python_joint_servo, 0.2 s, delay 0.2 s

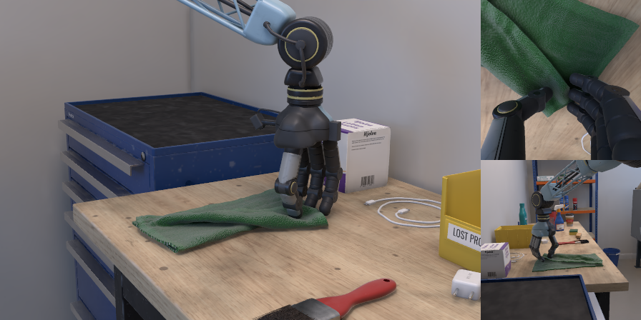R joints 6 78 8 39 -8 63 -71, 990 -44 929, 1 2 -100, 33 94 2, 27, tips 0 -27 176, 30 24 178, 0 24 178, -30 24 179. Torso joints 667. Camera 1153 -1095 1279, -25 94 -25, 97 26 0
arm.servo_j([0.101, 1.356, 0.147, 0.682, -0.140, 1.100, -1.237])
arm.gripper.move(0.027)
arm.move_thumb(0.000, -0.027, 0.176)
arm.move_index(0.030, 0.024, 0.178)
arm.move_middle(0.000, 0.024, 0.178)
arm.move_ring(-0.030, 0.024, 0.179)
torso.move(0.667)

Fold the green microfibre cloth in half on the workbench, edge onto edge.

arm.servo_j([0.110, 1.349, 0.148, 0.698, -0.140, 1.091, -1.244])
arm.gripper.move(0.013)
arm.move_thumb(0.000, -0.019, 0.176)
arm.move_index(0.030, 0.014, 0.178)
arm.move_middle(0.000, 0.015, 0.178)
arm.move_ring(-0.030, 0.014, 0.179)
